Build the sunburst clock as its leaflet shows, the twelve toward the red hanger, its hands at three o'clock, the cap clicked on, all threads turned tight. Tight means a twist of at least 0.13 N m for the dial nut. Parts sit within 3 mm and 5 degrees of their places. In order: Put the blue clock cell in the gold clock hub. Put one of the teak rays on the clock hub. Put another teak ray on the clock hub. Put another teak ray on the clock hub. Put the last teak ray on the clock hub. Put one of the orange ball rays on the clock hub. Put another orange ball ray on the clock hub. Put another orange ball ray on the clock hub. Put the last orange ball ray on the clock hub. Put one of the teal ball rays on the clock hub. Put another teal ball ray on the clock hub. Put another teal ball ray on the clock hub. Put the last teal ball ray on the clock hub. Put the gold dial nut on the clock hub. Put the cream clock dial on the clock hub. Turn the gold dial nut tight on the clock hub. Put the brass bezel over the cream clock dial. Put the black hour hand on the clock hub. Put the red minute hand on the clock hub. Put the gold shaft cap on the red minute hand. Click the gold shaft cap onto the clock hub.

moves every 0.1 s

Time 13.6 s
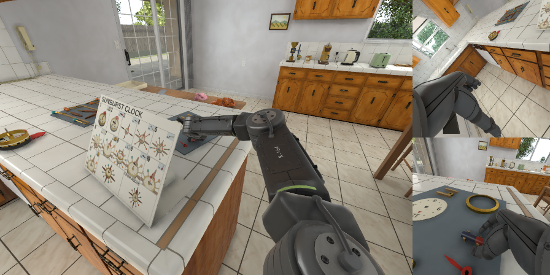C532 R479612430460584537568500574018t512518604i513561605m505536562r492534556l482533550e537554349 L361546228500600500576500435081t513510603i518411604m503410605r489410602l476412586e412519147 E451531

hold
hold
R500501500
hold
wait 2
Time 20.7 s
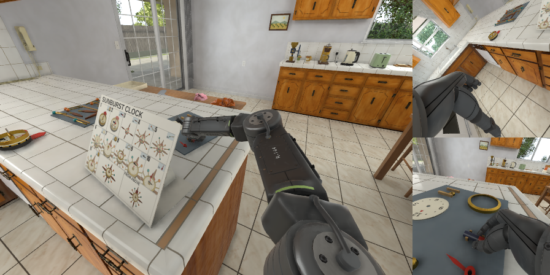C531 R478612431459584536567500574005t513527605i513553606m505537562r492534556l482533550e535555349 L361546228500600500576500435081t513510603i518411604m503410605r489410602l476412586e412519148 E451531

Rt501515494i502484494m500500497
Rt501516494i503484494r500500497l501500498
Rt501517494i503484494m500500497l501500498
Rt500516494r500500498
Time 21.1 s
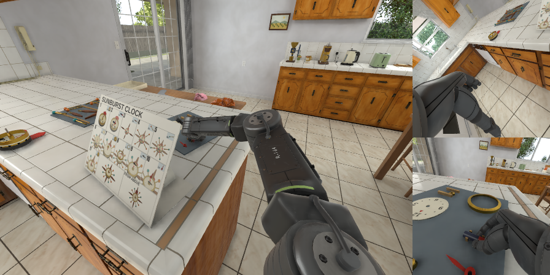C531 R478613431460584536567500574002t514528605i514549605m505537559r492534553l482533548e535555349 L361546228500600500576500435081t513510603i518411604m503410605r489410602l476412586e412519148 E451531

Rm500500497r500500498l500500498
Rr500500498l500500498
hold
Rm500500497r500500498l500500498
Rl501499500
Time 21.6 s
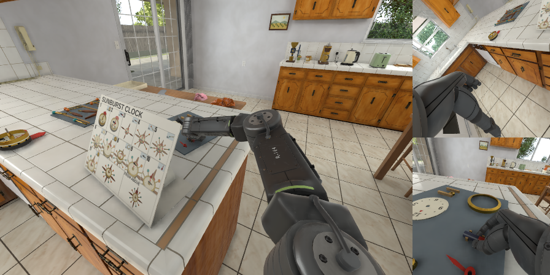C531 R478613431460584536567500574002t514528605i514549605m505537555r492533550l482533545e535555349 L361546228500600500576500435081t513510603i518411604m503410605r489410602l476412586e412519148 E451531

hold
hold
Rr500501499
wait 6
R500489500
R501477499
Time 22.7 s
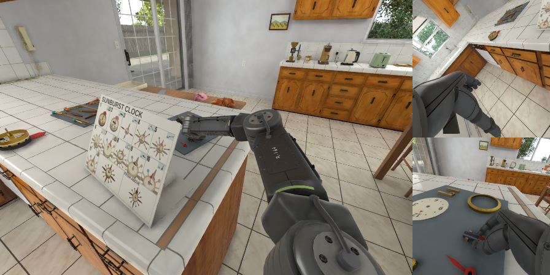C532 R478611431460584536567500574002t513529604i514550605m506537554r492534549l483532546e535555349 L361546228500600500576500435081t513510603i518411604m503410605r489410602l476412586e412519147 E451531

R503460497501496500500
R508448493501493500500
R513437489500486501500e536481492
R518432486500481500500
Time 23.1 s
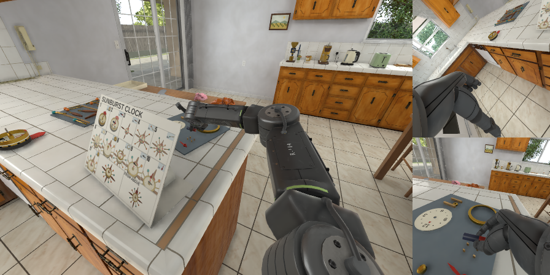C531 R481594429456584533560500580002t511529604i514550606m506537554r492534549l483532546e542551348 L361546228500600500576500435081t513510603i518411604m503410605r489410602l476412586e412519147 E451531

R521429483500478500500
R523428482500476500500
R523427482500476500500
R523426482500475500500
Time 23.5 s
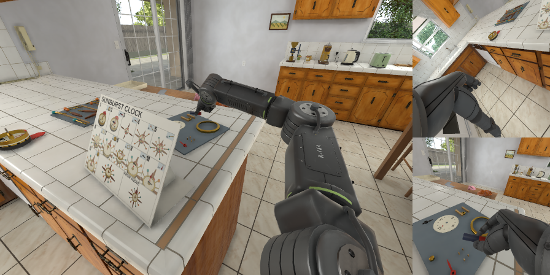C531 R486574424450584522540500592002t511529604i514550606m506537554r492534549l483532546e556548343 L361545228500600500576500435081t513510603i518411604m503410605r489410602l476412586e412519147 E451531

R523426481500475501500
R523426481500475501500
R523427481500476501500e506485494
R521430482500477500500e499480496
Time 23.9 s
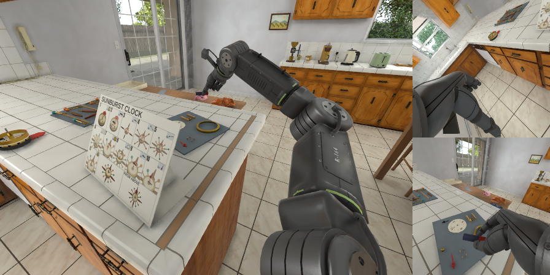C531 R495547418446584506511500599002t511529604i514550606m506537554r492534549l483532546e562545341 L361545228500600500576500435081t513510603i518411604m503410605r489410602l476412586e411519147 E451531

R518440484501480500500
R514453488501484500500
R509471492
R504485495500495500500
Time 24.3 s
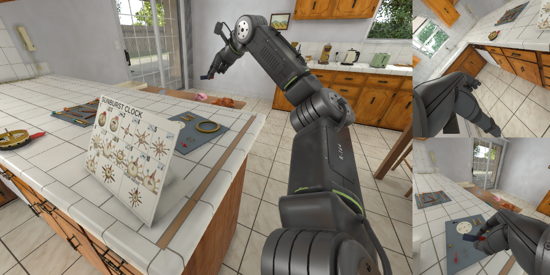C531 R499533414445584497494500600002t511529604i514550606m506537554r492534549l483532546e560540340 L361546228500600500576500435081t513510603i518411604m503410605r489410602l476412586e412519148 E451531

hold
hold
hold
R501499499
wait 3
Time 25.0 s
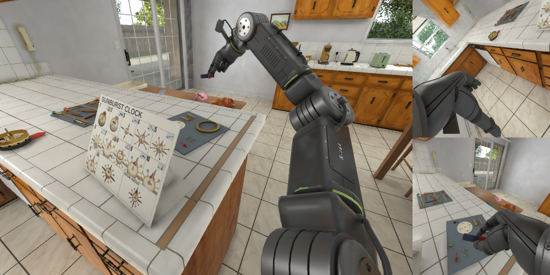C531 R499533414445584496493500600002t511529604i514550606m506537554r492534549l483532546e560539340 L361546228500600500576500435081t513510603i518411604m503410605r489410602l476412586e412519147 E451531

B501504496
B503515483
B506529466
B509542451
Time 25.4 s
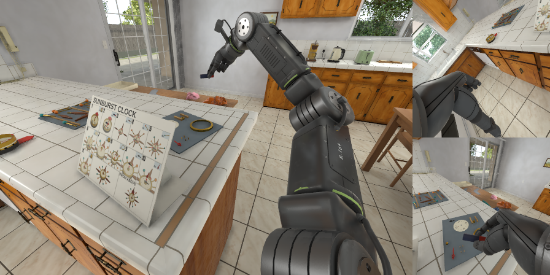C532 R498533413445584496493500600002t511529604i514550606m506537554r492534549l483532546e557539341 L360545228500600499576500435081t513510603i518411604m503410605r489410602l476412586e413519146 E451531

B512551442
B513555438
B513553439
B511546446
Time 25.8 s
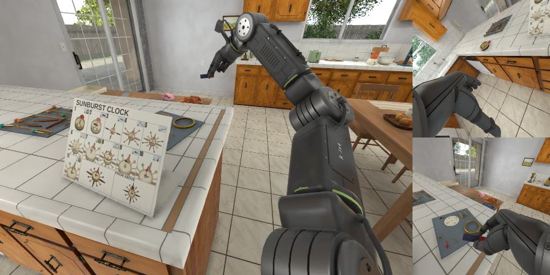C531 R499532414446584497493500600002t511529604i514550606m506537554r492534549l483532546e560539344 L361546229501600500576500435081t513510603i518411604m503410605r489410602l476412586e416519148 E451531

B508536458
B504522475
B502509489
B505507490
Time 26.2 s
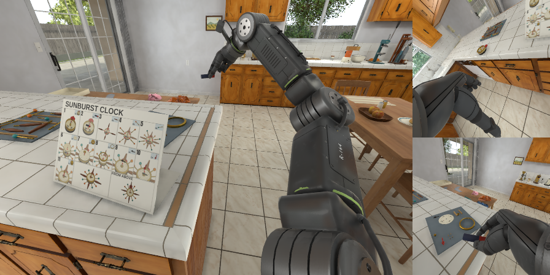C531 R499532414445584497493500600002t511529604i514550606m506537554r492534549l483532546e560539341 L361546229500600500576500435081t513510603i518411604m503410605r489410602l476412586e413519148 E451531

B512515480
B519526467
B525535456
B531542447
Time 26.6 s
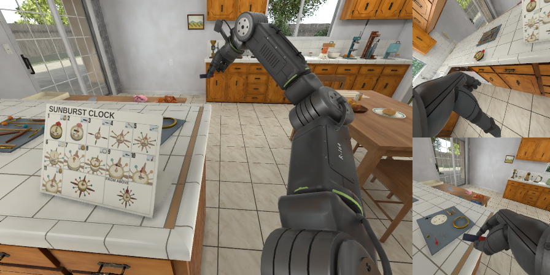C532 R498533413445584496493500600002t511529604i514550606m506537554r492534549l483532546e559539342 L360546228500600500576500435081t513510603i518411604m503410605r489410602l476412586e415520146 E451531

B535547440
B538550435
B539551433
B539551434
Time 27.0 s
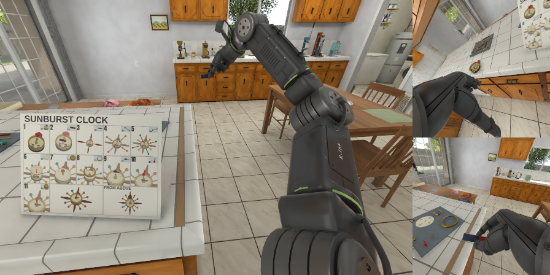C531 R499533414445584496493500600002t511529604i514550606m506537554r492534549l483532546e560539342 L361546229500600500576500435081t513510603i518411604m503410605r489410602l476412586e417519146 E451531

B537549437
B534545442
B529539450
B523531460
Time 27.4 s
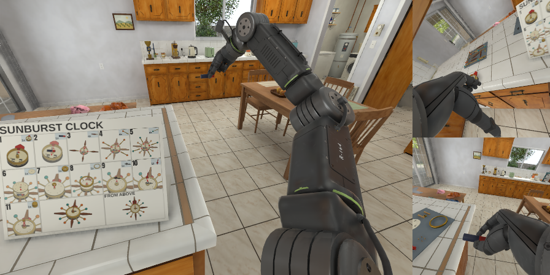C531 R499532414446584496493500600002t511529604i514550606m506537554r492534549l483532546e561539342 L361546228501600500576499435081t513510603i518411604m503410605r489410602l476412586e416519147 E451531

B517523471
B510514483
B504506494
B504507503
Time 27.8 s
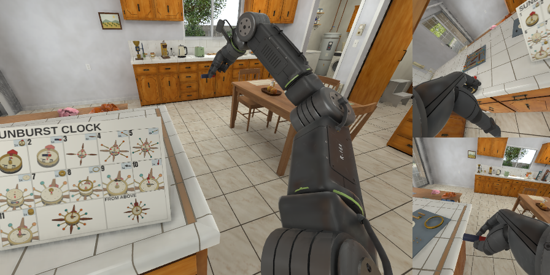C531 R499533414445584496493500600002t511529604i514550606m506537554r492534549l483532546e561539340 L361546228500600500576500435081t513510603i518411604m503410605r489410602l476412586e412519147 E451531

B510515510
B516525515
B522534519
B526541523
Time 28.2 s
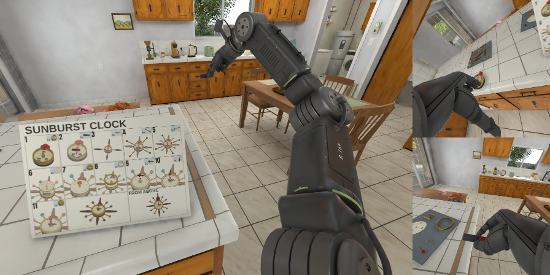C532 R498533413445584496493500600002t511529604i514550606m506537554r492534549l483532546e562539340 L360546228500600500576500435081t513510603i518411604m503410605r489410602l476412586e412520148 E451531

B530547527
B533552530
B534555531
B535556532
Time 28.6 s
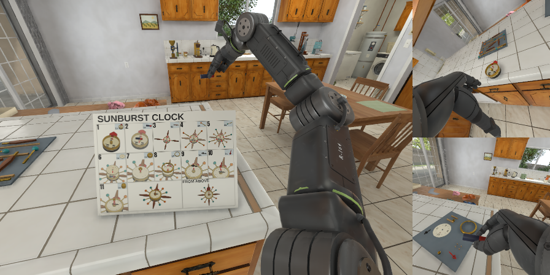C532 R499533414445584496493500600002t511529604i514550606m506537554r492534549l483532546e564539340 L361546228500600500576500435081t513510603i518411604m503410605r489410602l476412586e414519149 E451531

B535556531
B533554530
B531549528
B528543525
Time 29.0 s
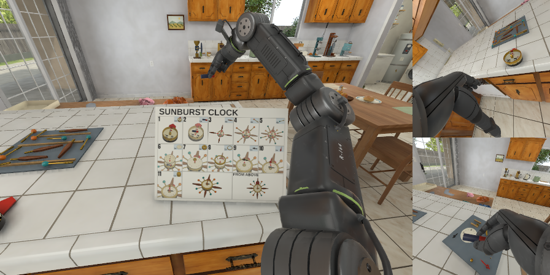C531 R499532414446584496493500600002t511529604i514550606m506537554r492534549l483532546e565539340 L361546228501600500576500435081t513510603i518411604m503410605r489410602l476412586e415519149 E451531

B524537521
B518529517
B513520512
B507511506
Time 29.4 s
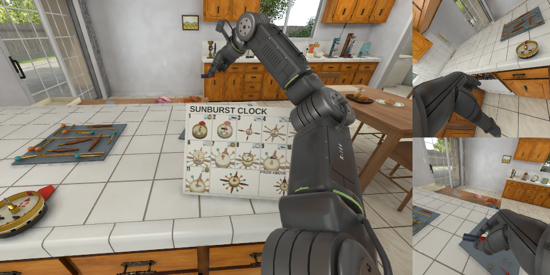C531 R500532414446584497493500600002t511529604i514550606m506537554r492534549l483532546e562539340 L362546228501600500576500435081t513510603i518411604m503410605r489410602l476412586e414519148 E451531

hold
hold
hold
hold
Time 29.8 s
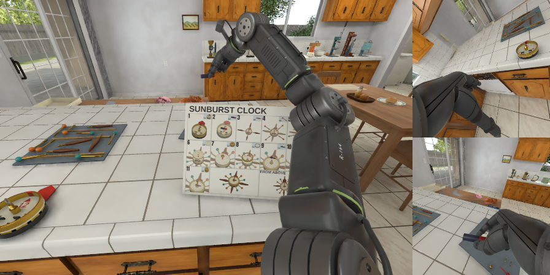C532 R499533414445584496493500600002t511529604i514550606m506537554r492534549l483532546e559539340 L361545228500600500576500435081t513510603i518411604m503410605r489410602l476412586e411519147 E451531

hold
hold
hold
hold
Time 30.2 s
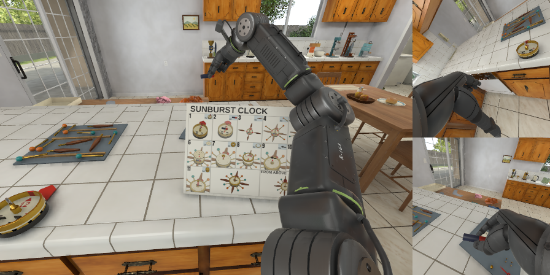C531 R499533414445584496493500600002t511529604i514550606m506537554r492534549l483532546e560539340 L361546228500600500576500435081t513510603i518411604m503410605r489410602l476412586e412519147 E451531

hold
hold
hold
E502500
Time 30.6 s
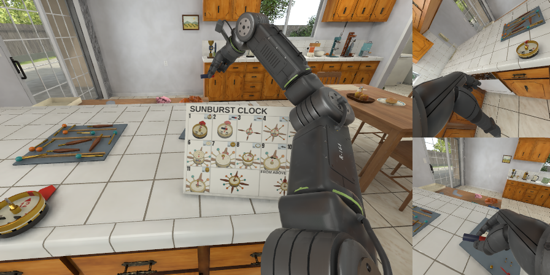C531 R499533414445584496493500600002t511529604i514550606m506537554r492534549l483532546e560539340 L361546228500600500576500435081t513510603i518411604m503410605r489410602l476412586e412519147 E451531

E517499
E545498
E579496
E609494
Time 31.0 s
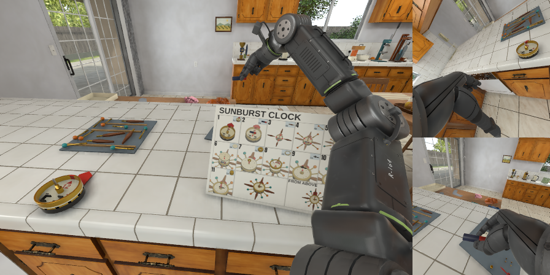C531 R527533411446584505509500600002t511529604i514550606m506537554r492534549l483532546e576539329 L362546250500600500565500424081t513510603i518411604m503410605r489410602l476412586e400519162 E460531

E629493
E636493
E628494
E606495
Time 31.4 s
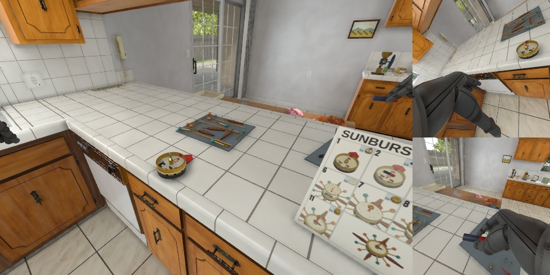C529 R628534360459584536565500576002t511529604i514550606m506537554r492534549l483532546e620540264 L400546325500600500508500400081t513510603i518411604m503410605r489410602l476412586e379520232 E496529

E573496
hold
hold
hold
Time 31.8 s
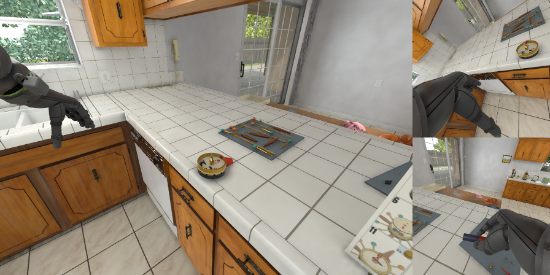C529 R650534333466584543578500562002t511529604i514550606m506537554r492534549l483532546e624540241 L419547341500600500490500401081t513510603i518411604m503410605r489410602l476412586e381520254 E507529

hold
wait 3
R487504503
R472509508
R454516514
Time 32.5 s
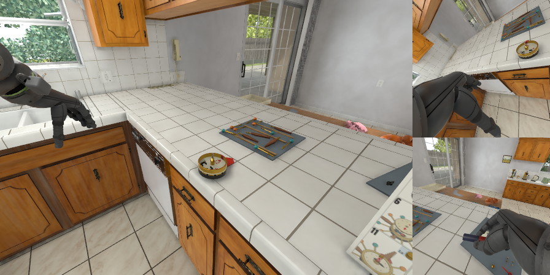C529 R648535333466584543579500562002t511529604i514550606m506537554r492534549l483532546e624541240 L420547342500600500489500401081t513510603i518411604m503410605r489410602l476412586e381520255 E507529

R441521519
R433524521
R429526523
R428527523e498498509
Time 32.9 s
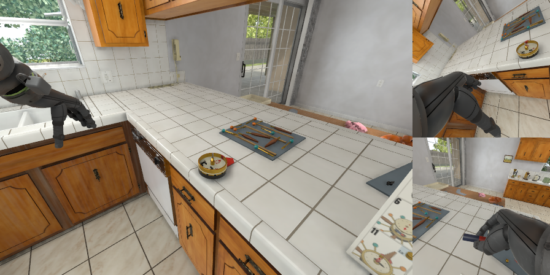C529 R628543340467584543579499561002t511529604i514550606m506537554r492534549l483532546e625544240 L420547342500600500489500401081t513510603i518411604m503410605r489410602l476412586e382520254 E507529

R428527523e496494515
R428527523e493489522
R428527523e491488526
R428527523
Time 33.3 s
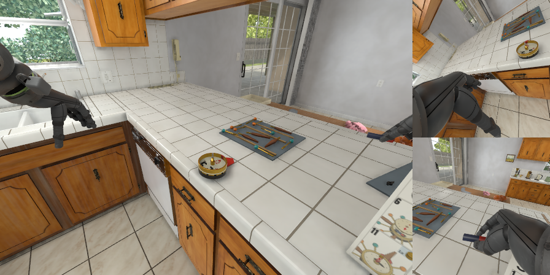C529 R607550347467584543579499562002t511529604i514550606m506537554r492534549l483532546e623541246 L420547342500600500489500401081t513510603i518411604m503410605r489410602l476412586e382520254 E507529

R428527523500499501500
R428527522
R428527522e477486544
R429526522500499500500e473486546
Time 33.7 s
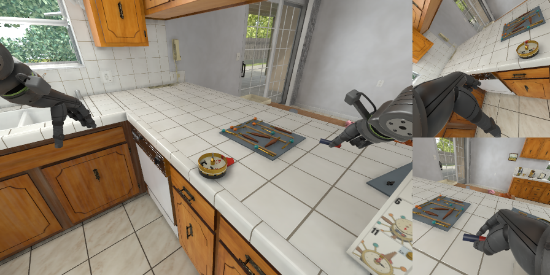C529 R581561355466584543579500562002t511529604i514550606m506537554r492534549l483532546e618537258 L420547342500600500489500401081t513510603i518411604m503410605r489410602l476412586e382520254 E507529

R429526523e468488549
R429526523e463492551
R429527523e459495551
R429527523e454498550
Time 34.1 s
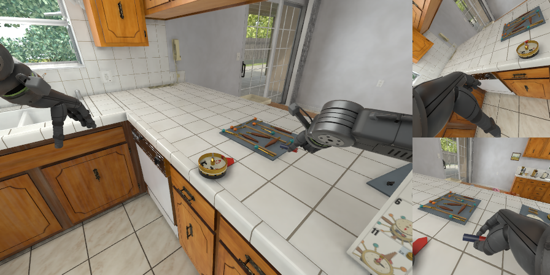C529 R558570363466584542578500562001t511529604i514550606m506537554r492534549l483532546e606534274 L420547342500600500489500401081t513510603i518411604m503410605r489410602l476412586e382520254 E507529

R429527523e449499548
R429527522e443495544
R429526522e439498541
R429526522e436504538
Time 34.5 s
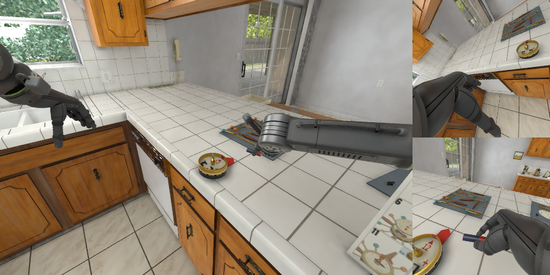C529 R534579371466584542578500562001t511529604i514550606m506537554r492534549l483532546e589532289 L420547342500600500489500401081t513510603i518411604m503410605r489410602l476412586e382520254 E507529

R430526523e435513535
R432526523e434519531
R437526522e437523525
R452526519e448523518
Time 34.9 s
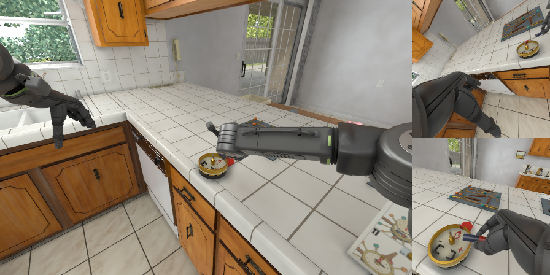C529 R512588378466584542578500562001t511529604i514550606m506537554r492534549l483532546e567537299 L420547342500600500489500401081t513510603i518411604m503410605r489410602l476412586e382520254 E507529

R468525515
R485517510
R495509505
hold
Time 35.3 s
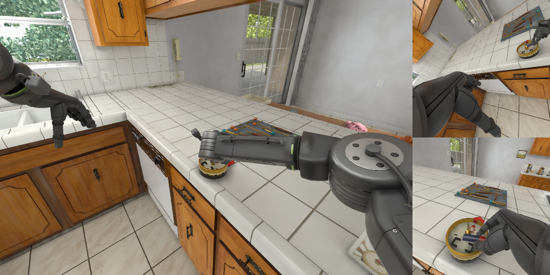C529 R504594382466584542578500563001t511529604i514550606m506537554r492534549l483532546e558543302 L420547341500600500489500401081t513510603i518411604m503410605r489410602l476412586e382520254 E507529

hold
hold
hold
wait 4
R503499498
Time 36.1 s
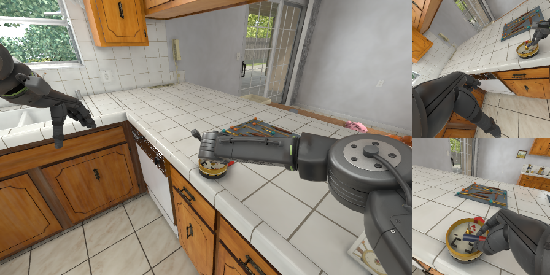C529 R503595383466584543578500563001t511529604i514550606m506537554r492534549l483532546e558543302 L420547341500600500489500401081t513510603i518411604m503410605r489410602l476412586e382520254 E507529

hold
hold
hold
hold
R499502501500503500500
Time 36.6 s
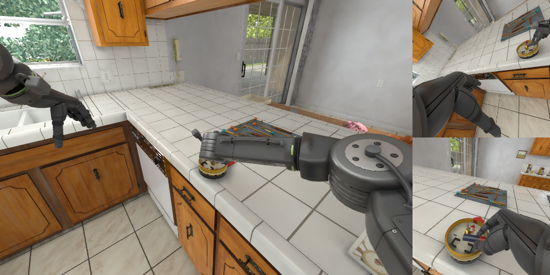C529 R504595383466584543578500563001t511529604i514550606m506537554r492534549l483532546e558543302 L420547341500600500489500401081t513510603i518411604m503410605r489410602l476412586e382520254 E507529

R497505502500507500500
R494508504500512500500
R492510506500514500500
R492511507500513500500e469521504
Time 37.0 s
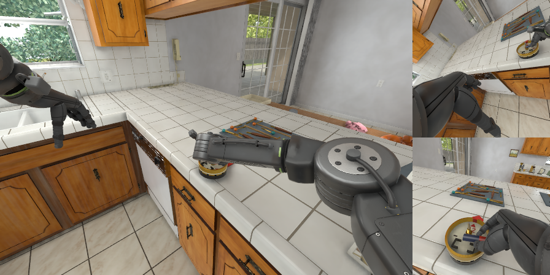C529 R502597384471584546584500554001t511529604i514550606m506537554r492534549l483532546e552546303 L420547342500600500489500401081t513510603i518411604m503410605r489410602l476412586e382520254 E507529

R493513507500510500500e473524503
R494515507501506500500e478526503
R495516507e484526501
R497511505
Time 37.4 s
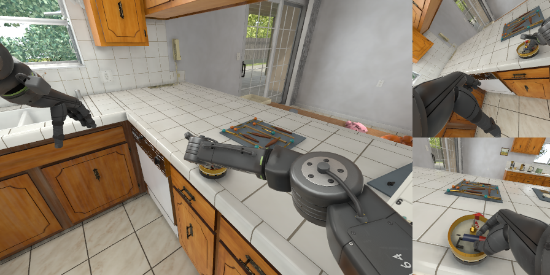C529 R500602387475584548589500546001t511529604i514550606m506537554r492534549l483532546e545553304 L420547341500600500489500401081t513510603i518411604m503410605r489410602l476412586e382520254 E507529

R499506502
hold
R501500499
hold
hold
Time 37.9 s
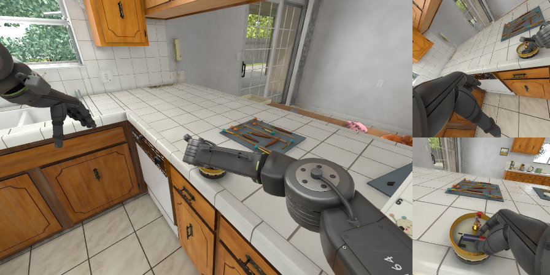C529 R499604388475584548589500546001t511529604i514550606m506537554r492534549l483532546e544555304 L420547341500600500489500401081t513510603i518411604m503410605r489410602l476412586e382520254 E507529

R501499499
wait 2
R500501500500498501500
R499502501500496501500e501508501
R499504502499496501500e500509500
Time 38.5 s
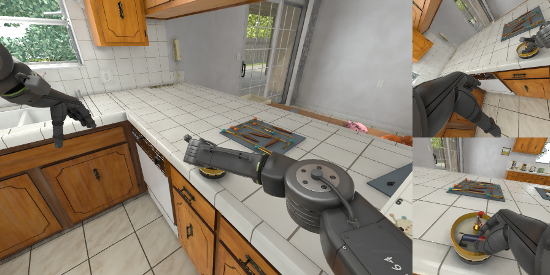C529 R499604389474584548588500548001t511529604i514550606m506537554r492534549l483532546e544556304 L420547341500600500489500401081t513510603i518411604m503410605r489410602l476412586e382520254 E507529

R499504502e500512501
R500503501e498509500
hold
hold
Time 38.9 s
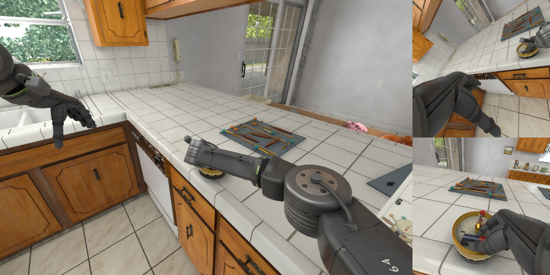C529 R499606389472584546587501550001t510529604i514550606m506537554r492534549l483532546e544559304 L420547341500600500489500401081t513510603i518411604m503410605r489410602l476412586e382520254 E507529

hold
hold
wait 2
R500499499
hold
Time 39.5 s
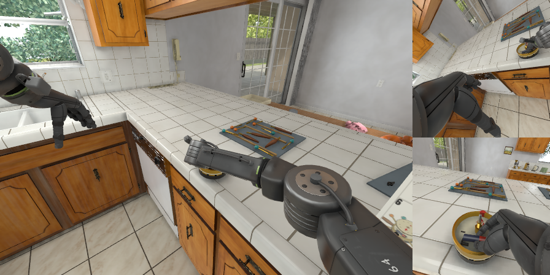C529 R498606389472584547587501550001t510529604i514550606m506537554r492534549l483532546e544559304 L420547342500600500489500401081t513510603i518411604m503410605r489410602l476412586e382520254 E507529

hold
hold
R500500499
R501502499
R501503499
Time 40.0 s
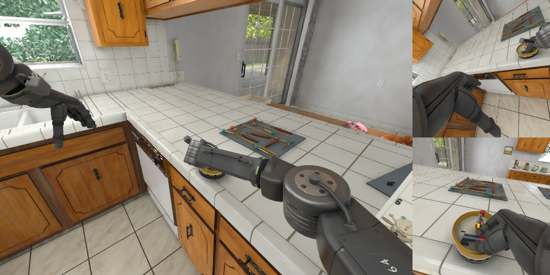C529 R498606389473584547587501550001t510529604i514550606m506537554r492534549l483532546e543559304 L420547342500600500489500401081t513510603i518411604m503410605r489410602l476412586e382520254 E507529

R501504499e500510499
R501504499
R501505499
hold
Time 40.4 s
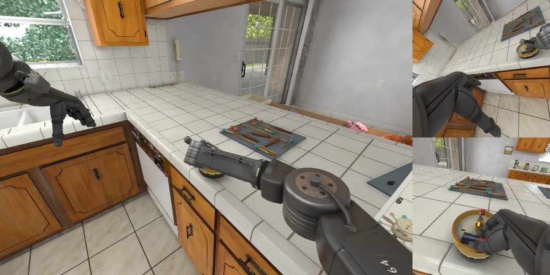C529 R498606389472584547587501550002t511529604i514549605m506537554r492534549l483532546e544561304 L420546342500600500489500401081t513510603i518411604m503410605r489410602l476412586e382520254 E507529

R501499499
hold
hold
hold
hold
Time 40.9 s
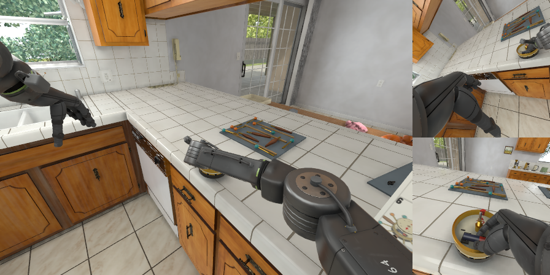C529 R498606389472584546587501550002t511529604i514549605m506537554r492534549l483532546e544561304 L420546342500600500489500401081t513510603i518411604m503410605r489410602l476412586e382520254 E507529

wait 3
R502500498
hold
R502500498
R502500498
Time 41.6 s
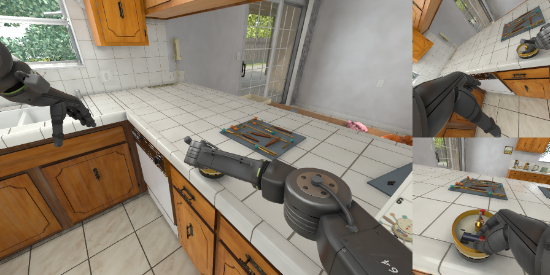C529 R499606389472584547587501550002t511529604i514549605m506537554r492534549l483532546e544561304 L420546342500600500489500401081t513510603i518411604m503410605r489410602l476412586e383520254 E507529

hold
R502500498
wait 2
Rt501511496i501489496
Rt500503499i500497499
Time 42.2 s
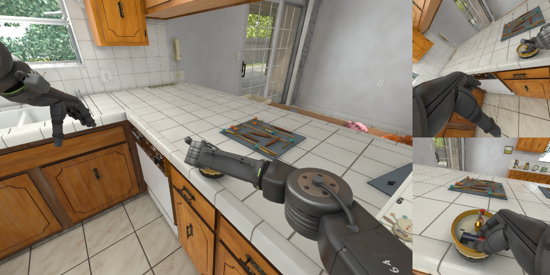C529 R499606389472584546587501550002t512528604i514549605m506537554r492534549l483532546e545561304 L420546341500600500489500401081t513510603i518411604m503410605r489410602l476412586e383520254 E507529

Rt500499500i500501500
Rt500499500i500502500
Rt500498500i500502500
Rt500498500i500503500
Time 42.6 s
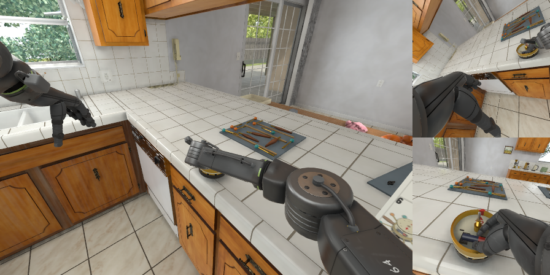C529 R499606389472584546587501550005t513527605i514551606m506537554r492534549l483532546e545561304 L420546342500600500489500401081t513510603i518411604m503410605r489410602l476412586e382520254 E507529

Rt499498500
Rt499498500
hold
Rt498497500
